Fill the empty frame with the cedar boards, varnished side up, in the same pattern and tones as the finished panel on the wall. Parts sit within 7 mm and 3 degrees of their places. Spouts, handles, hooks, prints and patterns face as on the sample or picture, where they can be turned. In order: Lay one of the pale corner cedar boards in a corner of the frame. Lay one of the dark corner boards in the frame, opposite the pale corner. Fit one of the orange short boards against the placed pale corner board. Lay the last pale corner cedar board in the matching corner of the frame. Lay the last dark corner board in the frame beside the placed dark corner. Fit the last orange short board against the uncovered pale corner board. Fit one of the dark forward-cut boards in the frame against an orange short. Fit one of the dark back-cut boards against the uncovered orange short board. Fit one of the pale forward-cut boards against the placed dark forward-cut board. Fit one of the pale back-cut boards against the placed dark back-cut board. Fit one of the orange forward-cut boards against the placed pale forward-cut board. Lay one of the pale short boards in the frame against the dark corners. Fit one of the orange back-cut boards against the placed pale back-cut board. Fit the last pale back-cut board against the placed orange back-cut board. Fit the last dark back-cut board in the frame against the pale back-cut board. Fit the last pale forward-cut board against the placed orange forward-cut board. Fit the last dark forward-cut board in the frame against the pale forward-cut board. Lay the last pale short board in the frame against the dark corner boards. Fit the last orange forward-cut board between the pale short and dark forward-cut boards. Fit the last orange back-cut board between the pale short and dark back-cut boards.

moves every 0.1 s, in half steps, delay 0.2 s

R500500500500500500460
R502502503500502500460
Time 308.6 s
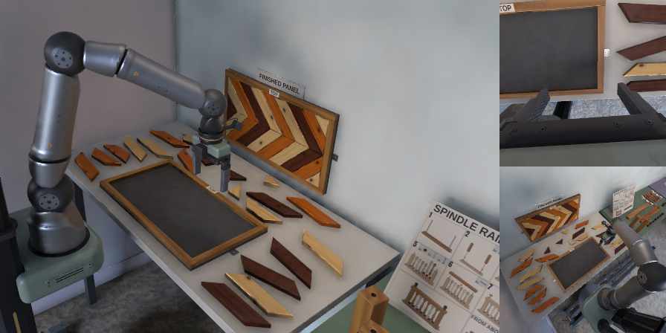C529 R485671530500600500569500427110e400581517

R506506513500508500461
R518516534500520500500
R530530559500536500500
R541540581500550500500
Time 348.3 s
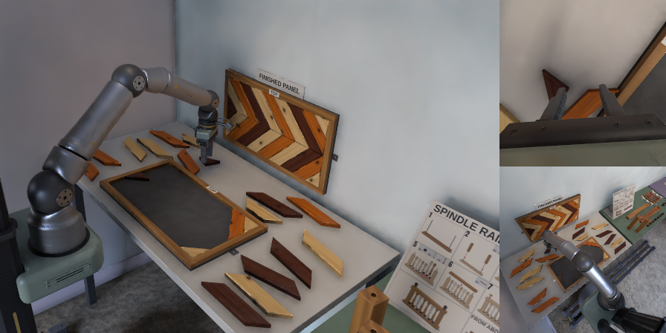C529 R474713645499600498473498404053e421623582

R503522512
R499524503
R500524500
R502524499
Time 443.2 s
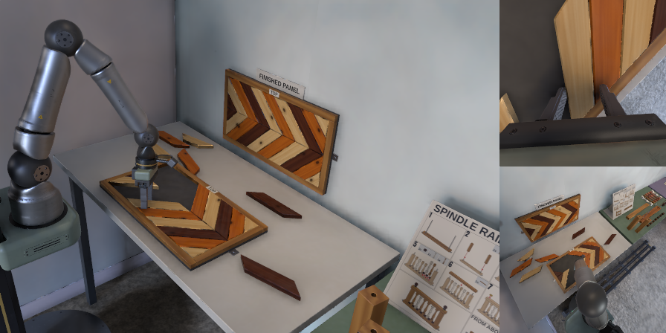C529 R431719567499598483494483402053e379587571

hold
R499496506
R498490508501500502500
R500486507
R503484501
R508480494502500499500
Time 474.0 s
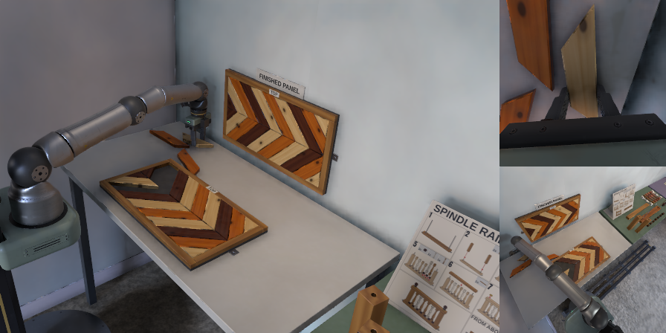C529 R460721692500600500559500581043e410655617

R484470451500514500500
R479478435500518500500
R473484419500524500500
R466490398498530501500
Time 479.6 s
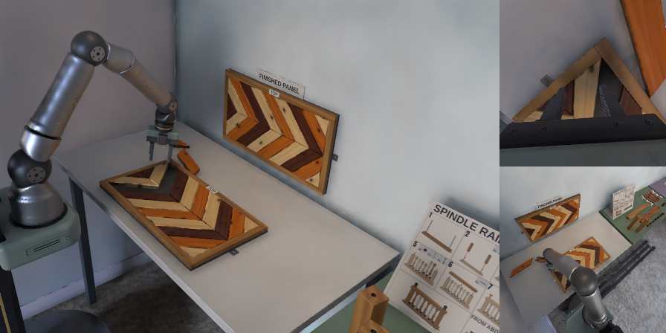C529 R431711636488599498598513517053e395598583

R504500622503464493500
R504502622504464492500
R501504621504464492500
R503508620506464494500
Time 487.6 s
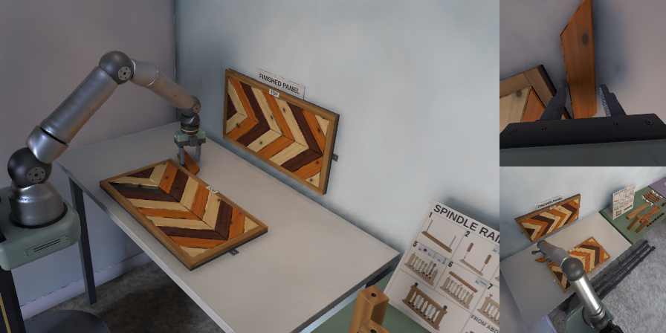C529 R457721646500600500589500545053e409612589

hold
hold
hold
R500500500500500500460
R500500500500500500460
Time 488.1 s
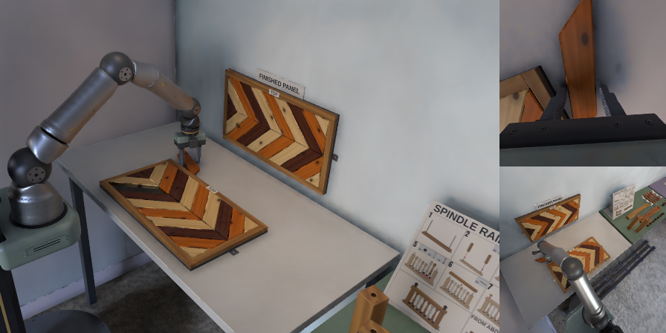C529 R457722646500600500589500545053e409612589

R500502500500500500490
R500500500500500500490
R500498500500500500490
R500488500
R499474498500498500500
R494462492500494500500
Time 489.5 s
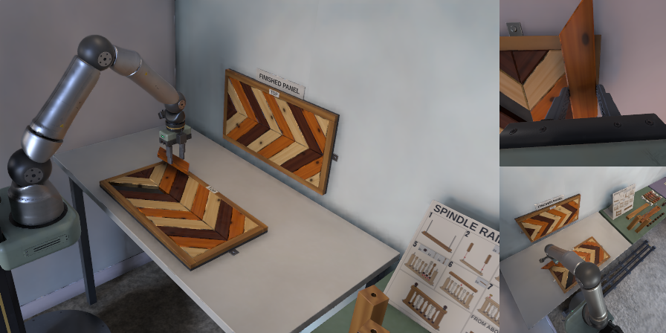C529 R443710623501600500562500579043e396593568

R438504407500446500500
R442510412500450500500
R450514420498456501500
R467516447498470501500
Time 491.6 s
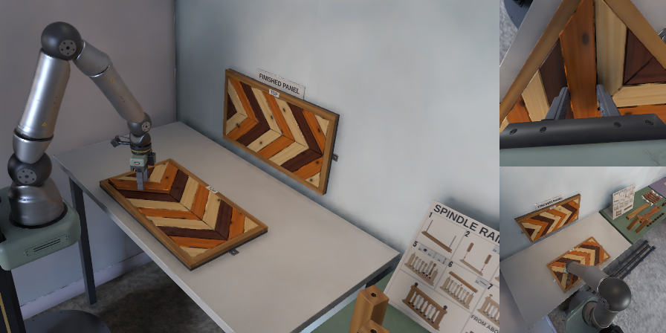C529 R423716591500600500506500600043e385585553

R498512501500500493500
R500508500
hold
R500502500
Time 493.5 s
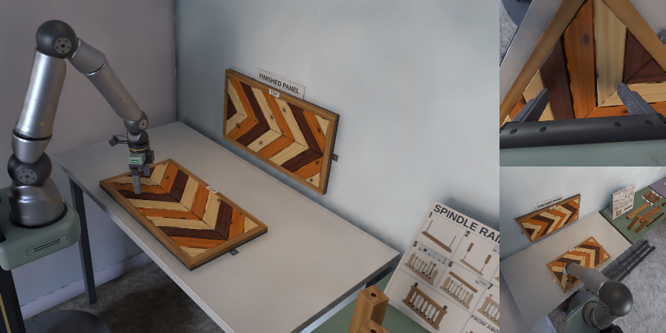C529 R423711591504600500506500600110e376582551

R500414500501500504500
R500432500
R500454500499500503500
R501478502
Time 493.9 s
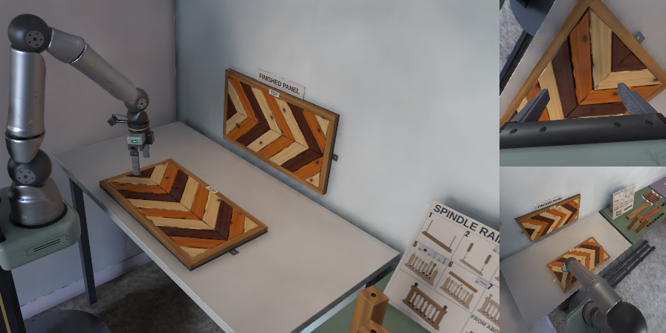C529 R423691592501600501506499600110e362579548

hold
hold
hold
hold
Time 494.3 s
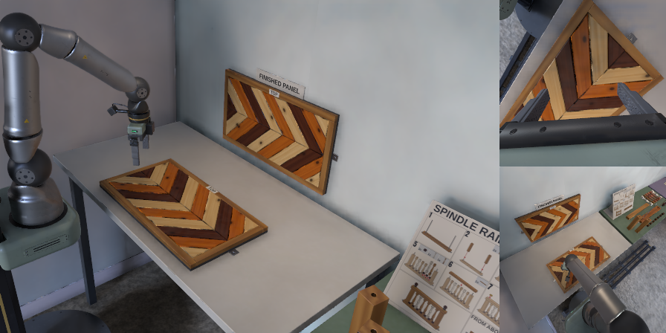C529 R423687592500600500506500600110e361579547

hold
hold
hold
hold
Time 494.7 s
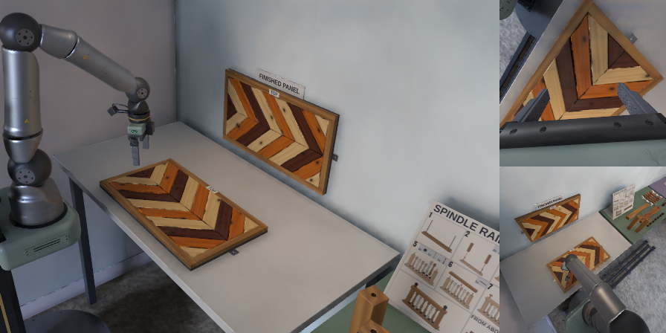C529 R423687592500600500506500600110e361579547

hold
hold
hold
hold
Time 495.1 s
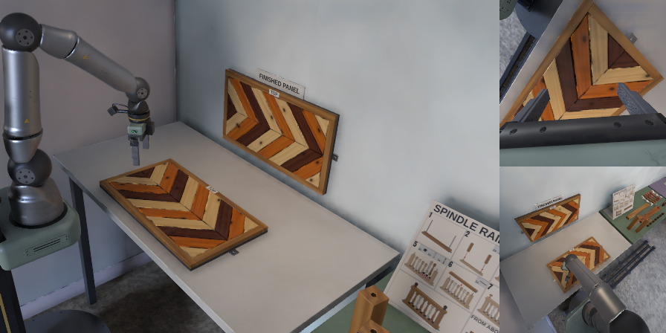C529 R423687592500600500506500600110e361579547

done
